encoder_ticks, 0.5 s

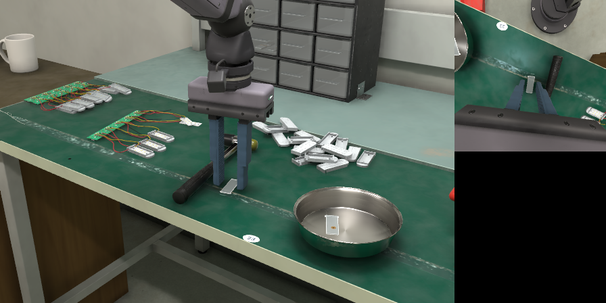R joints -48 79 42 0 60 -11, 443 428 16, 0 -1 -100, -86 51 0, 31. Torso joints 837. Camera 320 -373 443, 13 90 -42, 99 -15 0
1500,2947,2524,2046,2727,1925,31,837

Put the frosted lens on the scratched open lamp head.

1500,2957,2514,2046,2725,1924,31,837
